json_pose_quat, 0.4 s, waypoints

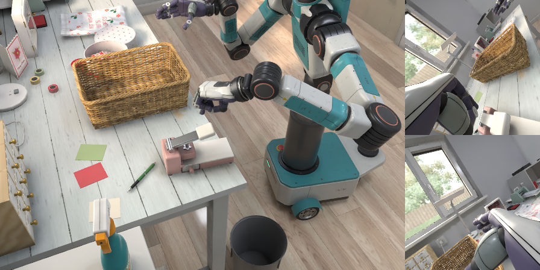R 559 -63 988, 68 70 -21, 73 -65 22, 93, tips 15 -10 122, 21 103 119, 4 105 123, -13 105 119, -28 101 98. L 529 381 935, 39 -2 -92, -73 61 -32, 0, tips 22 -45 80, 18 -50 119, 6 -37 87, -9 -32 79, -19 -32 71. Camera 665 1207 1670, -11 -70 -70, -99 17 -1
{"right": {"position": [0.559, -0.063, 0.988], "rotation": [0.176, -0.677, -0.383, -0.603], "gripper": 0.093, "thumb": [0.015, -0.010, 0.122], "index": [0.021, 0.103, 0.119], "middle": [0.004, 0.105, 0.123], "ring": [-0.013, 0.105, 0.119], "little": [-0.028, 0.101, 0.098]}, "left": {"position": [0.529, 0.381, 0.935], "rotation": [0.176, -0.433, 0.879, -0.095], "gripper": 0.000, "thumb": [0.022, -0.045, 0.080], "index": [0.018, -0.050, 0.119], "middle": [0.006, -0.037, 0.087], "ring": [-0.009, -0.032, 0.079], "little": [-0.019, -0.032, 0.071]}}

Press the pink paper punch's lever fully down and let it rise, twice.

{"right": {"position": [0.559, -0.062, 0.988]}, "left": {"position": [0.524, 0.390, 0.889], "rotation": [0.175, -0.433, 0.879, -0.096], "thumb": [0.021, -0.045, 0.080], "index": [0.017, -0.050, 0.119], "ring": [-0.009, -0.031, 0.078]}}
